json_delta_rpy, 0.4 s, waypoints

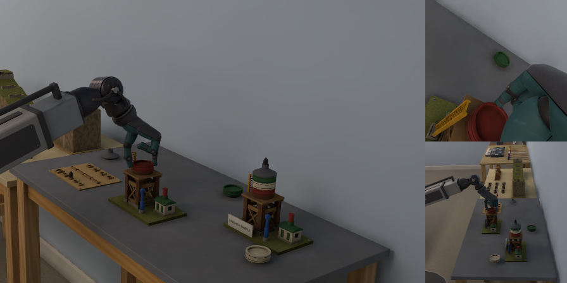R 684 -46 124, -2 0 -100, 93 -37 -2, 29, tips 16 12 122, 15 78 123, 7 33 70, -8 29 64, -17 31 57. Base. Camera -386 -1318 678, 69 66 -28, 70 -71 5

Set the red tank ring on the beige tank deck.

{"arm": {"position": {"x": 0.0, "y": 0.0, "z": -0.5}, "grip": 0.30, "thumb": {"thumb_x": -0.3, "thumb_y": -0.8, "thumb_z": -0.1}, "index": {"index_x": 1.0, "index_y": 1.0, "index_z": 0.0}, "middle": {"middle_x": -0.1, "middle_y": 0.1, "middle_z": 0.4}, "ring": {"ring_x": 0.0, "ring_y": 0.0, "ring_z": 1.0}, "little": {"little_x": 0.8, "little_y": 0.1, "little_z": 1.2}}, "base": {"forward": 0.0, "left": 0.1, "turn_left": 0.0}}
